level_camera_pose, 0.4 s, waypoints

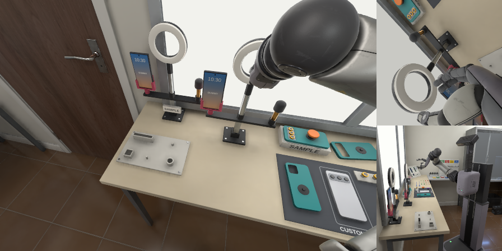R 167 169 343, 24 2 97, -7 100 -1, 45, tips 13 11 104, 20 68 105, 5 68 105, -9 34 55. Base. Head -10 48. Camera 1359, 0 74 67, 100 0 0
R542542336524502597493600499045t500500500i500500500m500500500r500500500 B500500500 E500500

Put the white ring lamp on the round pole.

done
